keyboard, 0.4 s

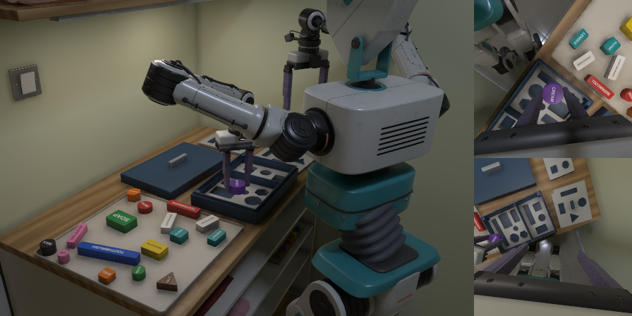R 226 429 1348, 0 100 0, 85 0 52, 128. L 13 624 1153, -2 100 -1, -95 -2 -32, 53. Base. Camera 1523, 1 42 91, 100 -2 0

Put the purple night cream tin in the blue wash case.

L> d46 f12 w27 e1 x6
